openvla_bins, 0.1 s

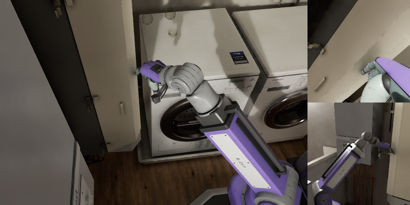R -29 -60 886, -19 40 90, -62 -76 20, 63, tips 15 -10 122, 13 99 119, 7 36 87, -9 31 78, -19 32 71. Camera 1850, 0 -62 -78

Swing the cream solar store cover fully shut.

129 128 127 128 128 128 180 128 128 128 129 129 128 128 128 128 128 128 128 128 128 128
